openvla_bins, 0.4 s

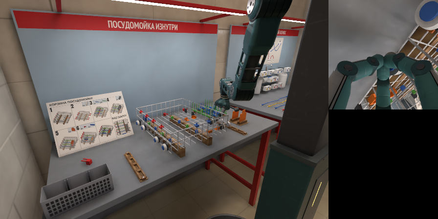R 326 68 1035, -47 88 2, -73 -37 -58, 0, tips 0 -7 153, 7 4 152, -6 4 153. Base. Camera 505, -4 -94 -34

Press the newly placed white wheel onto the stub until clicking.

138 126 134 128 128 128 0 128 127 128 128 128 128 128 128 128 128 128 128
